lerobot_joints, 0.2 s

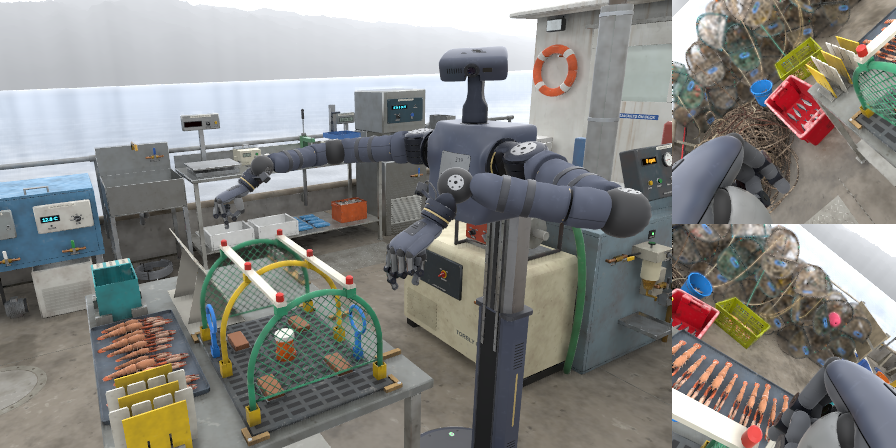R joints 80 58 -81 77 67 -43 29, 701 -389 381, 20 6 -98, 98 -2 20, 0, tips 21 43 80, 18 44 123, 6 44 75, -10 40 66, -22 39 60. L joints 66 76 -60 121 65 -70 42, 500 319 411, 0 -1 -100, -100 8 0, 18, tips 15 -23 124, 15 -71 126, 7 -43 74, -10 -41 66, -22 -39 60. Torso joints 941. Base. Camera 1035 1106 829, -42 -86 -29, -90 44 -3
{"right_j1.pos": 79.6, "right_j2.pos": 58.1, "right_j3.pos": -81.2, "right_j4.pos": 77.2, "right_j5.pos": 66.9, "right_j6.pos": -42.6, "right_j7.pos": 29.2, "right_grip.pos": 0, "right_thumb_x.pos": 20.8, "right_thumb_y.pos": 43.3, "right_thumb_z.pos": 80.5, "right_index_x.pos": 18.1, "right_index_y.pos": 44.5, "right_index_z.pos": 123.3, "right_middle_x.pos": 6.1, "right_middle_y.pos": 43.7, "right_middle_z.pos": 74.5, "right_ring_x.pos": -9.9, "right_ring_y.pos": 39.9, "right_ring_z.pos": 66.0, "right_little_x.pos": -22.0, "right_little_y.pos": 38.9, "right_little_z.pos": 60.0, "left_j1.pos": 65.7, "left_j2.pos": 76.1, "left_j3.pos": -59.6, "left_j4.pos": 121.4, "left_j5.pos": 65.2, "left_j6.pos": -69.9, "left_j7.pos": 41.7, "left_grip.pos": 19, "left_thumb_x.pos": 15.3, "left_thumb_y.pos": -23.4, "left_thumb_z.pos": 124.2, "left_index_x.pos": 15.1, "left_index_y.pos": -70.7, "left_index_z.pos": 125.7, "left_middle_x.pos": 6.5, "left_middle_y.pos": -42.9, "left_middle_z.pos": 73.9, "left_ring_x.pos": -10.0, "left_ring_y.pos": -40.7, "left_ring_z.pos": 66.0, "left_little_x.pos": -21.7, "left_little_y.pos": -38.7, "left_little_z.pos": 59.7, "t1.pos": 940.6, "forward.pos": 0.0, "left.pos": 0.0, "turn_left.pos": 0.0}

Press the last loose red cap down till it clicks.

{"right_j1.pos": 79.4, "right_j2.pos": 63.0, "right_j3.pos": -81.0, "right_j4.pos": 87.8, "right_j5.pos": 55.8, "right_j6.pos": -48.9, "right_j7.pos": 46.2, "right_grip.pos": 0, "right_thumb_x.pos": 20.9, "right_thumb_y.pos": 44.0, "right_thumb_z.pos": 80.1, "right_index_x.pos": 18.1, "right_index_y.pos": 45.5, "right_index_z.pos": 123.3, "right_middle_x.pos": 6.1, "right_middle_y.pos": 43.5, "right_middle_z.pos": 74.7, "right_ring_x.pos": -10.0, "right_ring_y.pos": 39.9, "right_ring_z.pos": 66.5, "right_little_x.pos": -22.3, "right_little_y.pos": 39.3, "right_little_z.pos": 60.7, "left_j1.pos": 65.7, "left_j2.pos": 76.0, "left_j3.pos": -59.6, "left_j4.pos": 121.4, "left_j5.pos": 65.1, "left_j6.pos": -70.0, "left_j7.pos": 41.8, "left_grip.pos": 19, "left_thumb_x.pos": 15.4, "left_thumb_y.pos": -23.4, "left_thumb_z.pos": 124.2, "left_index_x.pos": 14.9, "left_index_y.pos": -69.8, "left_index_z.pos": 125.7, "left_middle_x.pos": 6.5, "left_middle_y.pos": -43.0, "left_middle_z.pos": 74.1, "left_ring_x.pos": -10.0, "left_ring_y.pos": -40.7, "left_ring_z.pos": 65.9, "left_little_x.pos": -21.4, "left_little_y.pos": -38.6, "left_little_z.pos": 59.7, "t1.pos": 940.6, "forward.pos": 0.0, "left.pos": 0.0, "turn_left.pos": 0.0}
